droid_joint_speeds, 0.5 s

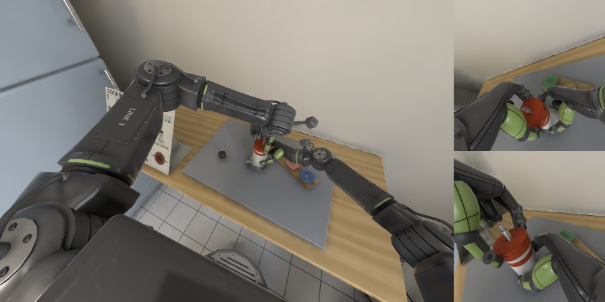R joints 58 24 -76 69 122 -34 0, 531 56 75, -40 75 -53, 88 47 0, 53, tips 15 12 124, 24 80 125, 7 80 125, -10 43 56, -22 42 51. L joints 99 18 -106 98 61 -87 109, 529 60 154, 0 0 -100, -90 -43 0, 63, tips 15 -7 125, 24 -85 126, 6 -85 126, -10 -40 66, -21 -39 59. Torso joints 461. Base. Camera 97 30 586, 60 26 -76, 39 -92 0

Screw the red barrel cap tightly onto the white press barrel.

[0.00, 0.00, 0.00, 0.00, 0.00, 0.00, 0.00, 0.60, 0.000, 0.000, 0.000, 0.000, 0.000, 0.000, 0.000, 0.000, 0.000, 0.000, 0.000, 0.000, 0.000, 0.000, 0.000, 0.06, 0.47, -0.09, 0.10, 0.24, 1.26, -1.90, 0.52, 0.001, -0.026, -0.004, 0.001, 0.016, -0.002, 0.000, 0.011, -0.004, 0.000, 0.000, -0.008, 0.002, -0.002, -0.008, -0.002, 0.000, 0.000, 0.000]
